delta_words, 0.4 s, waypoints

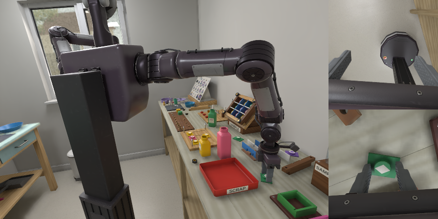R 397 531 604, 0 100 0, -20 0 -98, 42. L -317 146 1151, 0 100 0, 92 0 -38, 110. Base. Camera 552, -3 30 95, 99 10 0

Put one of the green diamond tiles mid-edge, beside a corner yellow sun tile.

R right 1 away 2 L right 1 away 1 B500500500
